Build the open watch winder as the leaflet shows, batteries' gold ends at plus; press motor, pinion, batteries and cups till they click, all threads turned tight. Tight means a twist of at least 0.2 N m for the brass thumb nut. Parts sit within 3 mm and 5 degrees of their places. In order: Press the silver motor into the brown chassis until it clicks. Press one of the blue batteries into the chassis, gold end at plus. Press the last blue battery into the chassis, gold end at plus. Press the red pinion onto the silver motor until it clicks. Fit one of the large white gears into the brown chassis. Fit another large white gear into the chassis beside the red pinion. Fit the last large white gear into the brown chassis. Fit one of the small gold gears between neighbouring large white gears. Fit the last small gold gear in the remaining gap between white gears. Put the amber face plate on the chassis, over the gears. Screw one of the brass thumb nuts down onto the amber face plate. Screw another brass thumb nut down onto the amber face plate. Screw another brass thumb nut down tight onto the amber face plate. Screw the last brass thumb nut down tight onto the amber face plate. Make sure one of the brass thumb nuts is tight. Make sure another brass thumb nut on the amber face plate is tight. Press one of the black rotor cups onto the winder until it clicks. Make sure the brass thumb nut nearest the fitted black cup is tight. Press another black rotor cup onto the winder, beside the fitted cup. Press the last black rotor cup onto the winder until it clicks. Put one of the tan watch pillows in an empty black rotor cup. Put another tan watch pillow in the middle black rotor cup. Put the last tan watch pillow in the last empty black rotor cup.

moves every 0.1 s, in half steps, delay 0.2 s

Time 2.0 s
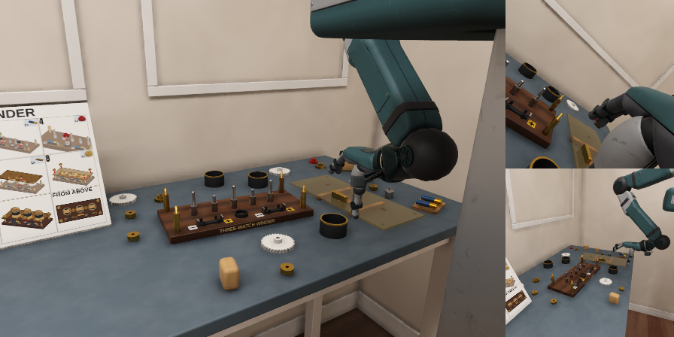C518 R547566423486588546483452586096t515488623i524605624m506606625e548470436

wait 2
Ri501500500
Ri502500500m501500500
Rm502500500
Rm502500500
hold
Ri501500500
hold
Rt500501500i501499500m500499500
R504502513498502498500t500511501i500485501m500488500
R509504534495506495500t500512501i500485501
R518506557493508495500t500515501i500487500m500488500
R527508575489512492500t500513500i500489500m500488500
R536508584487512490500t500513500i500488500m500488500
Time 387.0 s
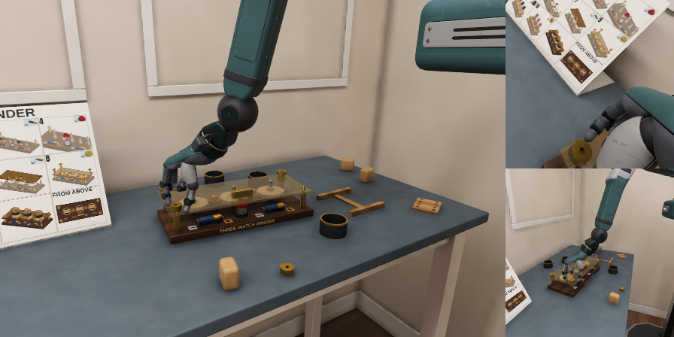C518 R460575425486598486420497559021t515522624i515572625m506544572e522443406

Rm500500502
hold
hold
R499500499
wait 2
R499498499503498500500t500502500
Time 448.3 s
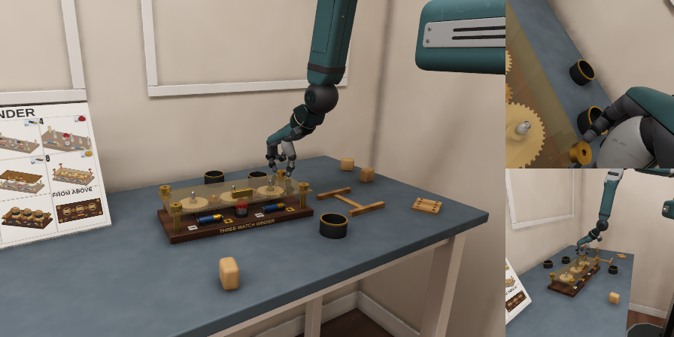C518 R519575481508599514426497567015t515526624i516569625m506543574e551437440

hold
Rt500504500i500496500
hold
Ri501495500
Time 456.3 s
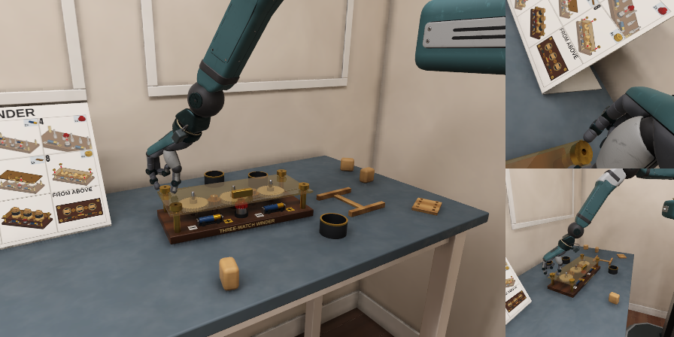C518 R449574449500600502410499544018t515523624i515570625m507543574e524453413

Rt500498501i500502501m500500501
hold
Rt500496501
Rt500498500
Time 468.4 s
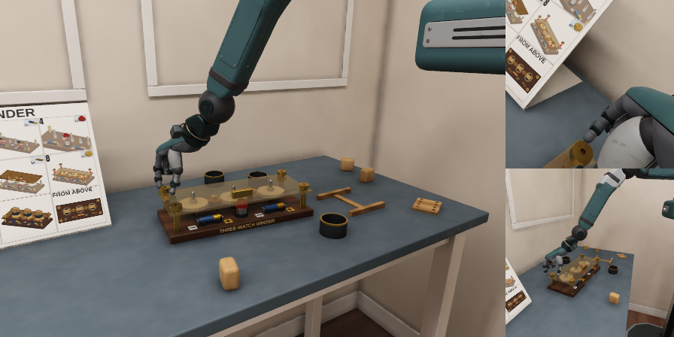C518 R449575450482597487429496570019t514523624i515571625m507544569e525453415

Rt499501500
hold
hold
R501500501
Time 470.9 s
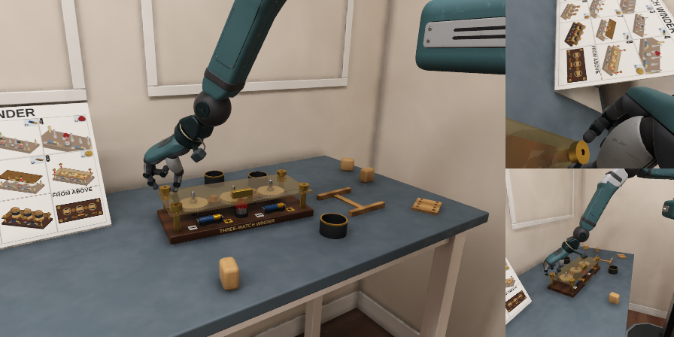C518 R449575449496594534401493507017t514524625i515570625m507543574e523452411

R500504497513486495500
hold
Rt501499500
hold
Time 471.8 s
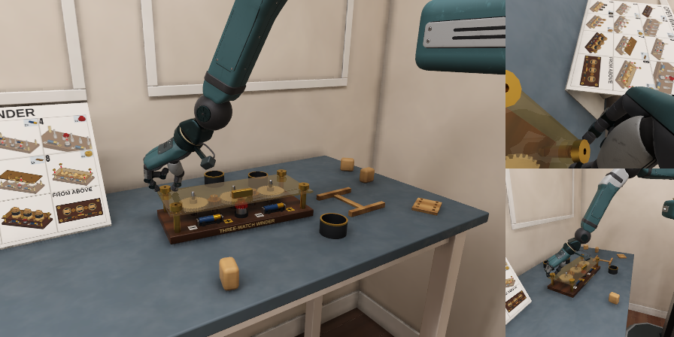C518 R449575449494589545400497493012t514527625i515566626m507543574e523453411

Rt502502499i500498499
Rt503515495i502485495m500500499
Rt504528489i505471489m500500497
Rt506538483i507463482
Rt506537483m500500497
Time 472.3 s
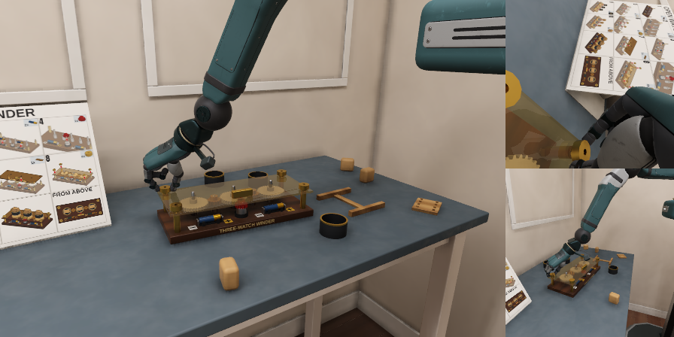C518 R449575449494589545400497493008t513530624i516563625m507543572e523453411

Rm500500497
Rt507537482m500500497
Rm500500497
R499500499
R500498500490510499500m500500497
R499498501480518500500
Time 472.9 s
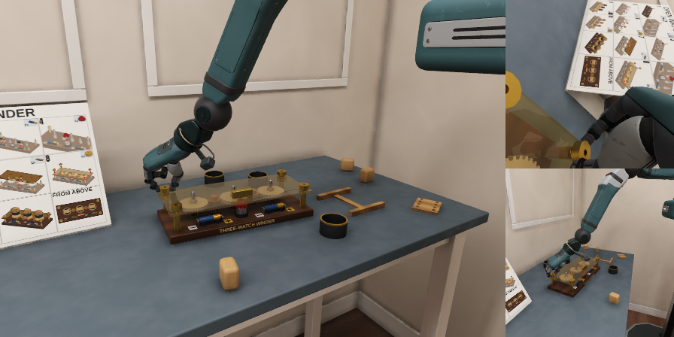C518 R448575449494589545400497493007t513530624i516562625m507544568e523453411

R497498503480520500500
R500498503483518500500i506467483m500501498
R500498503486516500500
R500498503486516500500t511537483m500501498
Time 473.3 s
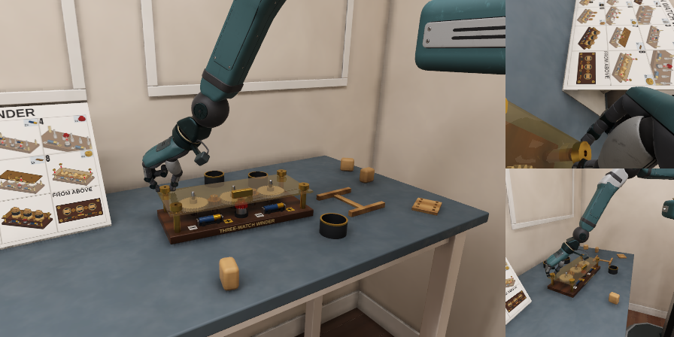C518 R448575449498594534400496505007t510530624i516562625m507544565e523453411

R499498504483518500500
R500498506482522502500
R502498507480526503500t514538482
R503498508482526505500
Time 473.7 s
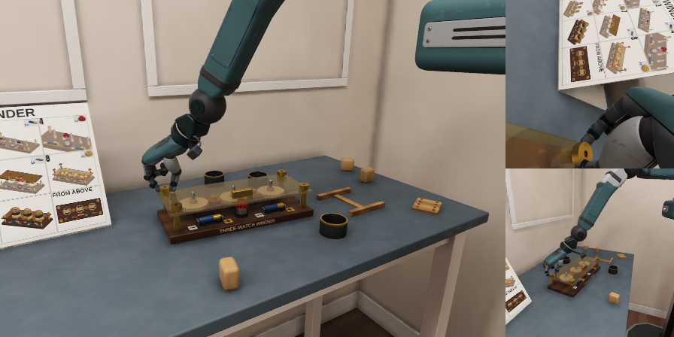C518 R448575449501597523402497518008t508530624i516562625m507545563e524453412

R503498508482526505500
R503498506480526506500t517537482
R500498500480528509500
R500498500480528509500
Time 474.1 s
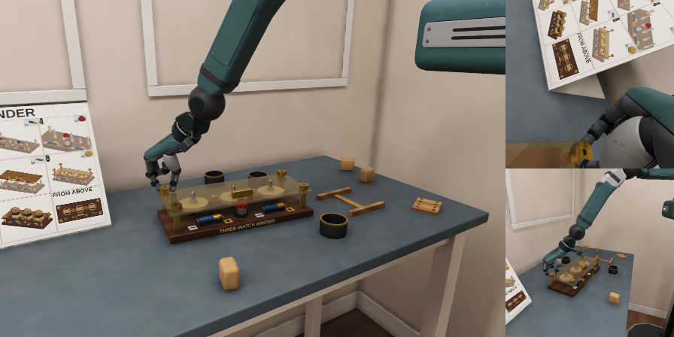C518 R448575450500600509407497536006t508532623i516561625m507545563e524454413

R500498500482526510500
R501498499485524510500
R501498499489516506500
R499498499496506502500t520535484
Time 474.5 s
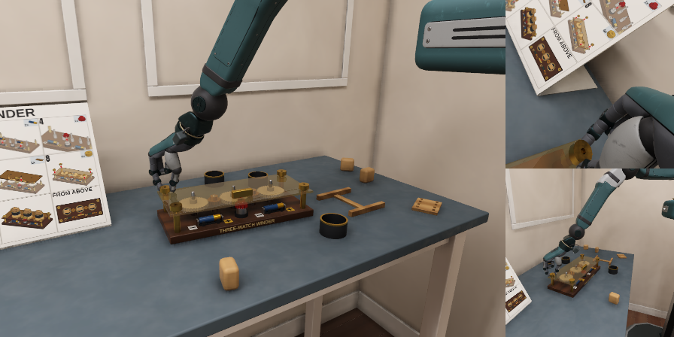C518 R449575450494600497416496554005t506533622i516561625m507545563e525453414

hold
R500498497
R499500499t522535483
hold
hold
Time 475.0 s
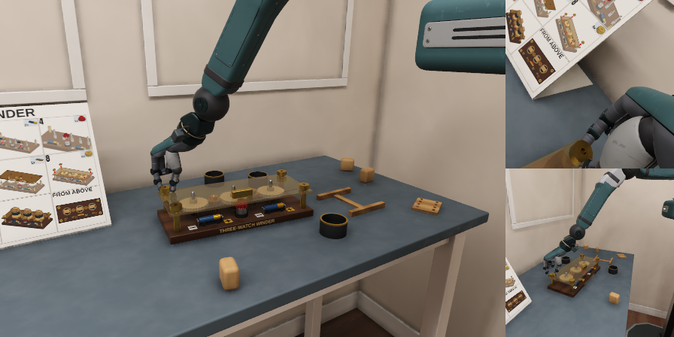C518 R449575450492600494418497558004t506534622i516561625m507545563e525454414

hold
Rt519530487i505472487
R498498496t509513497i501488496
Rt500499500i500501500
Rt500497500i501503500
Rt501496500i501504500
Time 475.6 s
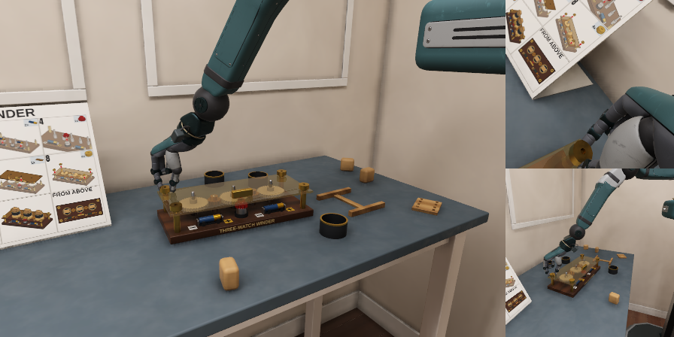C518 R449575450492600494418497558006t505533623i515562625m507545563e525453414

Rt506491501i500507500m500499504
Rt511491501i500507500m500498507
R502498504t512492501i499503500m500498508
R502488504t508497501m499500506
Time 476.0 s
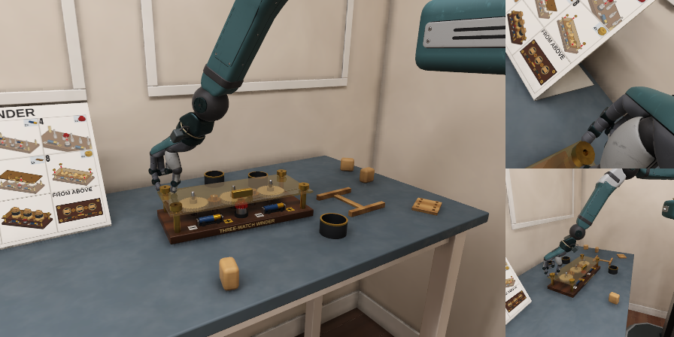C518 R448575449492599494418497558015t507526623i516568625m507544565e525453414

R501474501t502501501m499501505
R501466501t499503501
R500464500
R500476500
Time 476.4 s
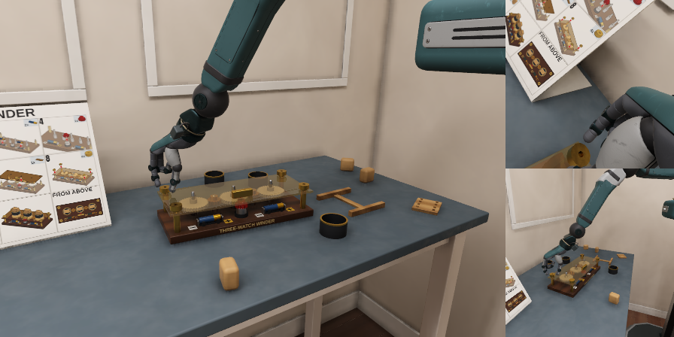C518 R448571450492599494419497558020t516522624i515570625m506543573e525449414

R500492497
hold
hold
hold
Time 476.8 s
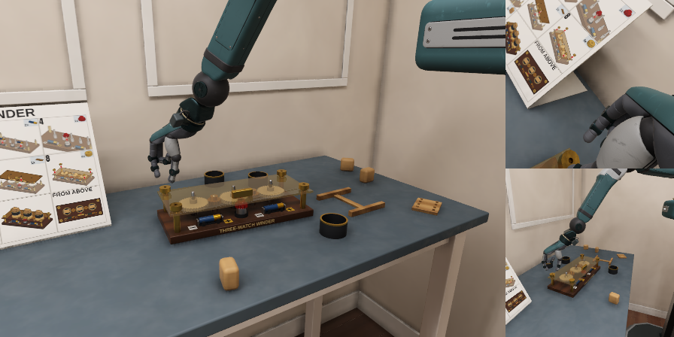C518 R449568450492599494419497558018t515524625i515570625m506544574e525446414

Rt500497500i500504501m500500503
Rt500487501i502513502m499500518
Rt500474500i502525501m499519540
Rt500469498i506529498m499550546
Rt500475497i504519498m501560532
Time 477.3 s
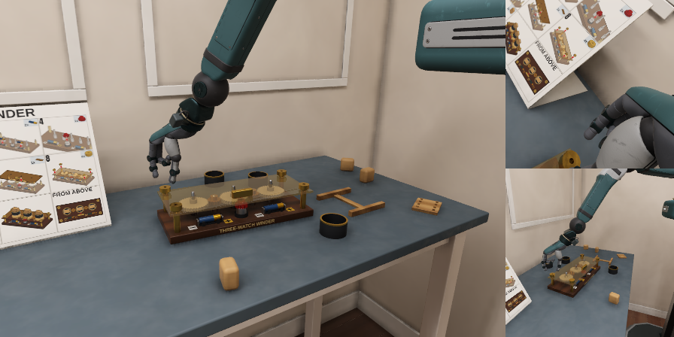C518 R449568450492599494419497558036t515512626i517584627m505544593e525446414

Ri506512498m501542512
Rm502522501
hold
R501498501t500506502i501496501m500496500
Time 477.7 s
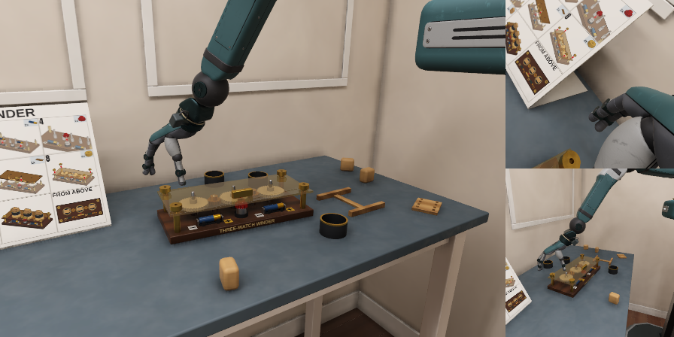C518 R449568450492599494419497558096t515488623i523606624m506602625e525446414

R509484503500502500500t500517502i500488501m500489500
R521468504i500487501m500488500
R551472507501504499500t500509500i500491500m500495500
R581488511501506499500t500501500i500499500m500498500
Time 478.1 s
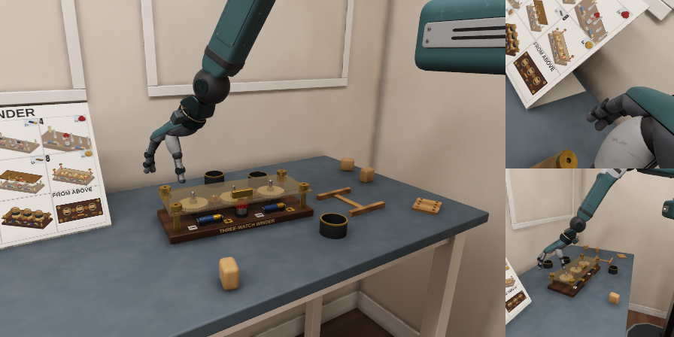C518 R450564450492599494419497559079t515501625i524595626m506595625e526442414

R601500510501508499500t500500499i500499500m500498500
R605504509501508496500t500503500
R606504505501508496500t500508500i500496500m500497500
R609504502501508496500t500501500i500501500m500499500
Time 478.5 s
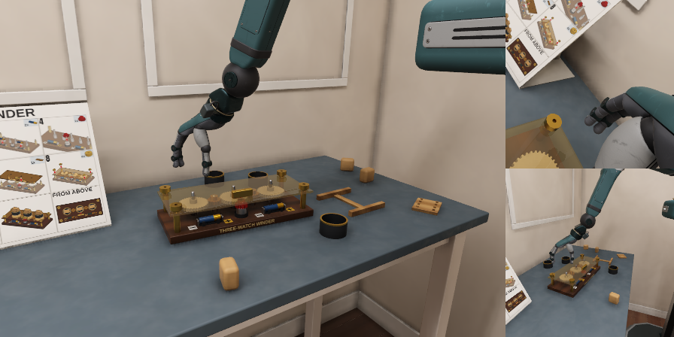C518 R470563452493600496422497563073t515504624i524592626m506592625e532433418

R609502499501508496500t500504500i500498500m500497500
R607502495500508497500t500497500m500498500
R607504489500510497500m500499500
R609506485501510496500
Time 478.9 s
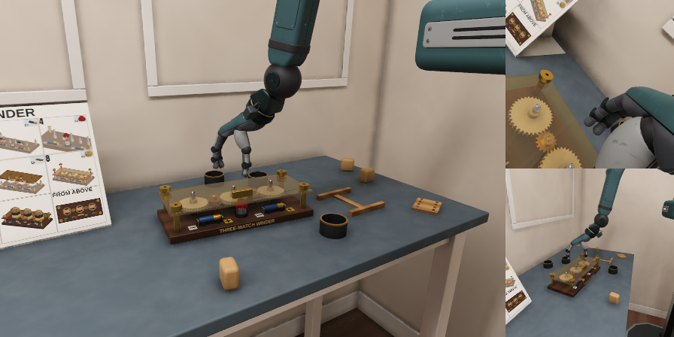C518 R493563452494600497426498568067t515507625i524590626m506589625e538426423

R606504482501508496500
R604502478501508496500
R605504473501510496500
R604504469501510496500
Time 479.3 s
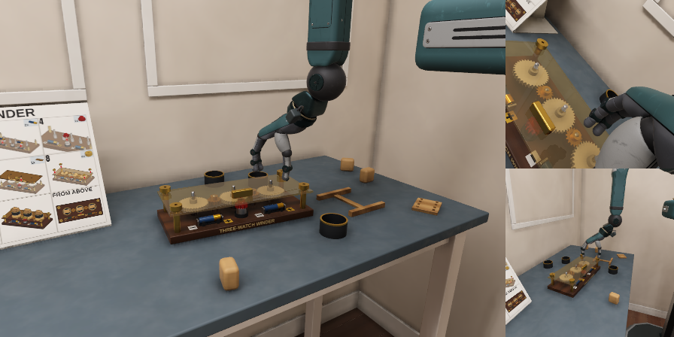C518 R516564447496600499431499572070t515505625i524590626m506589625e543424427

R601504464501510496500
R599506459501510496500
R585524463500508497500
R566544469500506497500
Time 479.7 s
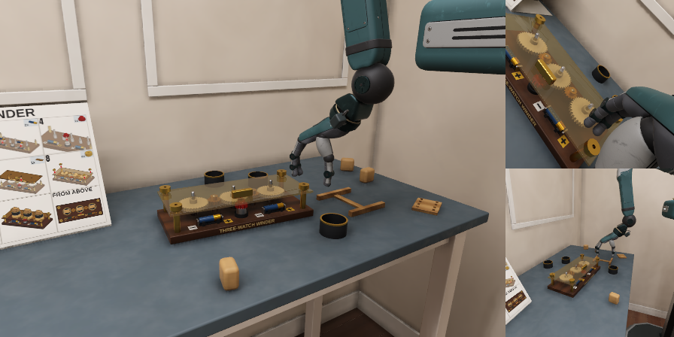C518 R538565439498600500436499577070t515505625i524590626m506589625e548426434

R539554482500504497500
R515552493
R504534498
hold
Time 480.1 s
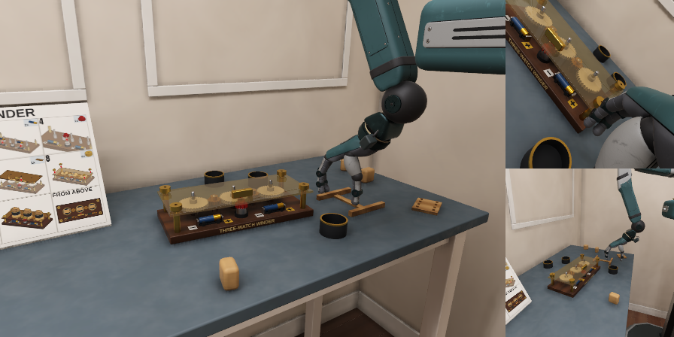C518 R547575435500600500439500579070t515505625i524590626m506589625e549440439

hold
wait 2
R499500501
hold
hold
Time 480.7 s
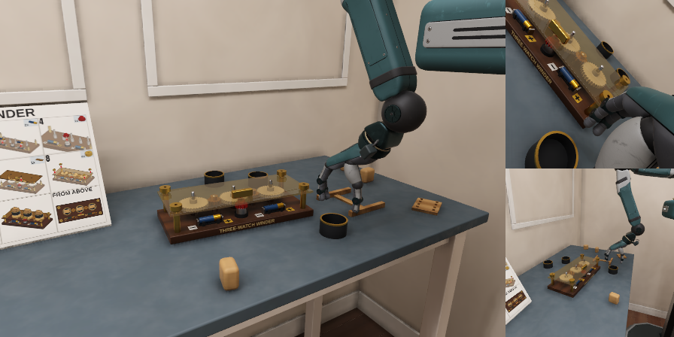C518 R547577435500600500439500579070t515505625i524590626m506589625e548442440

R490514493500496500500
R484528488500492500500
R487538488
R491540495
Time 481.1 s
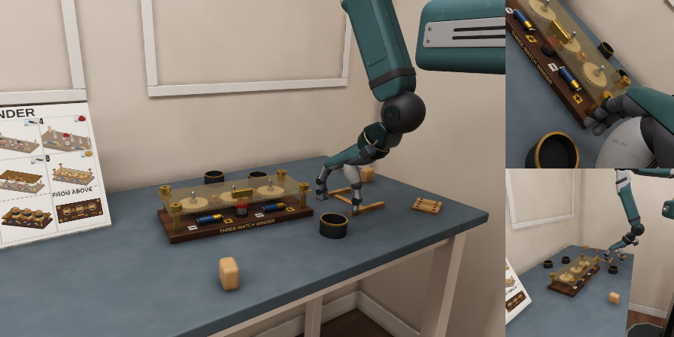C518 R546579434500600500437500578070t515505625i524590626m506589625e546445439

R497534497500498500500
R499526499
R499514499
hold
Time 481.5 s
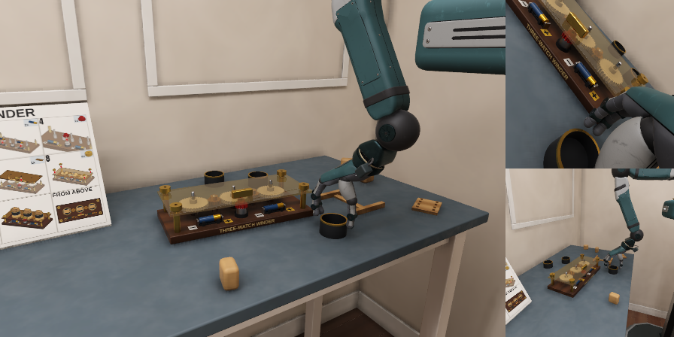C518 R545587433500600500436500576070t515505625i524590626m506589625e545452439

hold
R501500501
Rt500503500i500496500m500495500
hold
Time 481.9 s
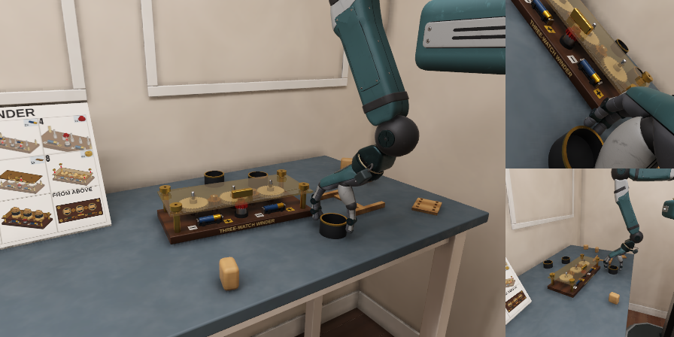C518 R545588433500600500435500576070t515505625i524590626m506589625e545453439

Ri500496500m500495500
Rt500503500i500496500m500495500
Rt500503500i500496500m500495500
Rt500503500i500495500m500495500
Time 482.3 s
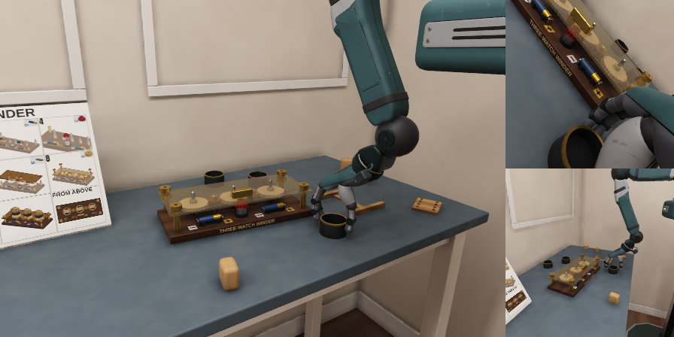C518 R545588433500600500436500576062t515507625i524585626m506584626e545453439

Rt500503500i500495500m500495500
Rt500499500i500495500m500499500
Ri500495500
Rt500506500i500497500m500496499
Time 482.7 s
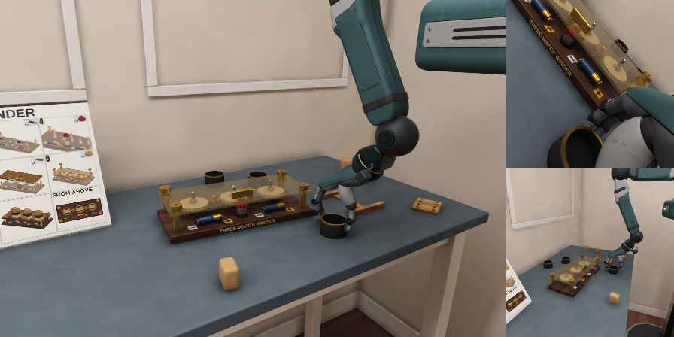C518 R545588433500600500436500576056t515509625i524579626m506580626e545453439

Rt501523497i499491498m500489497
Rt503538492i498485497m500483495
Rt503540490i498482496m499481494
Rt503541489i498479496m499479494
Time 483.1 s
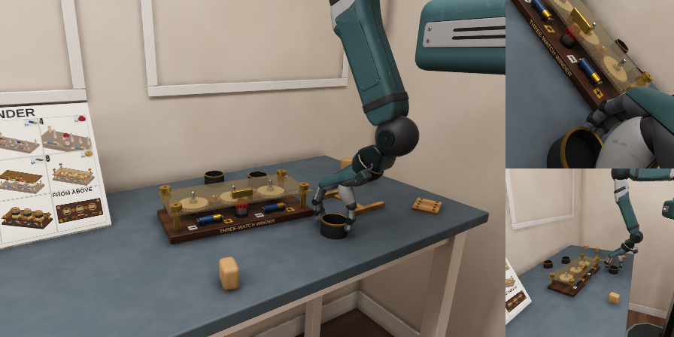C518 R545588433500600500436500576052t515511625i524578625m506578625e545453439

Rm499478494
hold
hold
R500476500
R500448500
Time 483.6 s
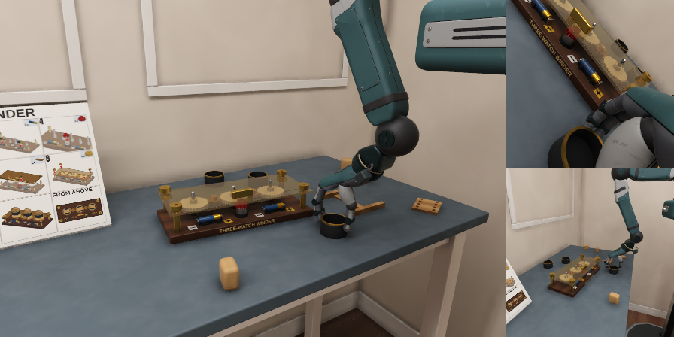C518 R545588433500600500436500576051t515512625i524578625m506578625e545453439

R500422500
R500406500
R490400504
R476406510500496500500
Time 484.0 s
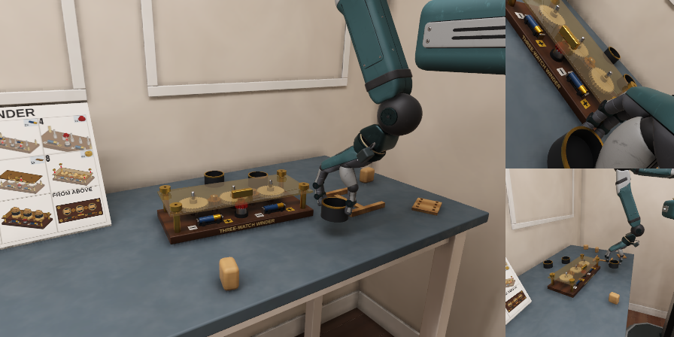C518 R544572433500600500436500576051t515512625i524578625m506578625e546437437

R448434522500492500500
R420466532500488500500
R402486536500486500500
R396496534500486500500
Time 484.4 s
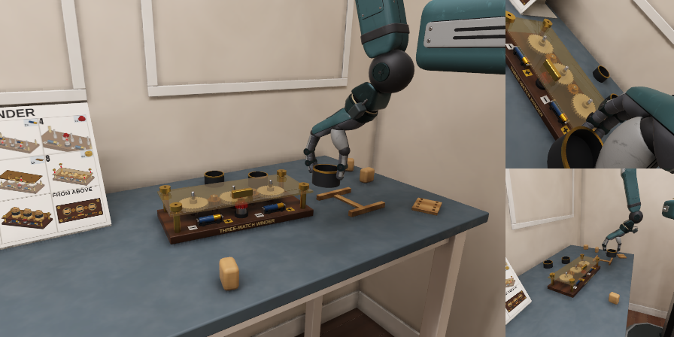C518 R534558437500600500431500573051t515512625i524578625m506578625e548418428

R396498528500486500500
R394498524500486500500
R393498520500488500500
R393500514500488503500
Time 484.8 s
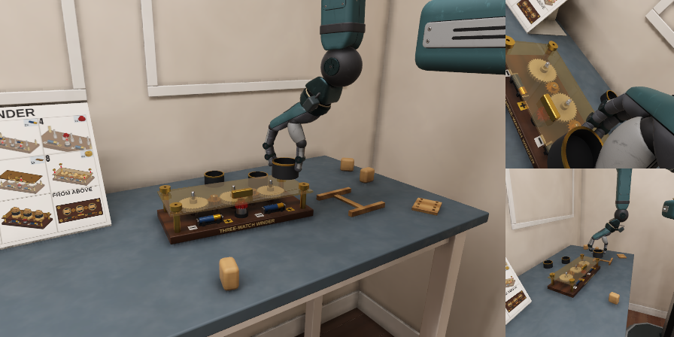C518 R512557444501600500424501565051t515512625i524578625m506578625e543417422

R393500508501488501500
R391498504500486500500
R391498498500486500500
R392500497501488501500
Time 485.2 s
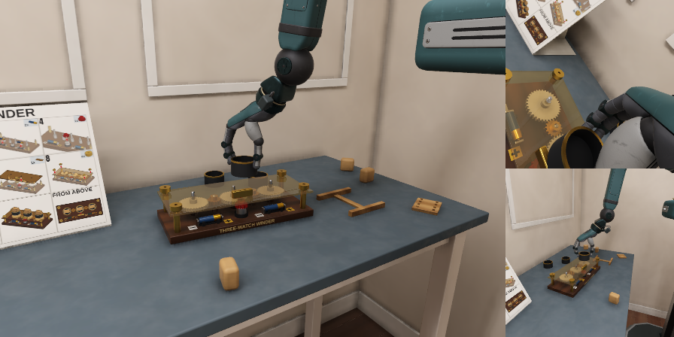C518 R489558447501600499418501557051t515512625i524578625m506578625e537421418

R404512494500490503500
R416524492500492503500
R449536493501494501500
R482540496
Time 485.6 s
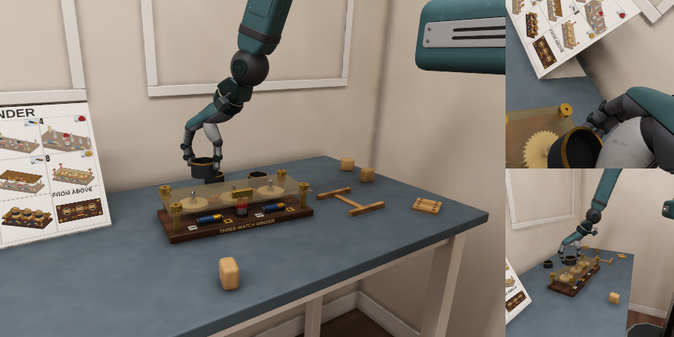C518 R468560446500600499414501551051t515512625i524578625m506578625e530430414

R499528499
hold
R501500499
hold
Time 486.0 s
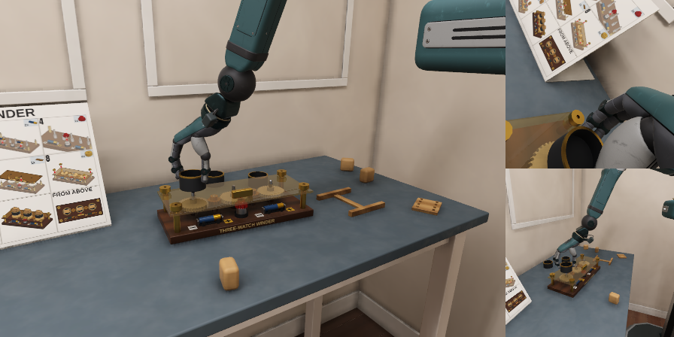C518 R465566445500600500413500549051t515512625i524578625m506578625e528436414

R500498500500500500500
hold
R500502500
R500506500501498499500
R500508500501496499500t501540489m500479493
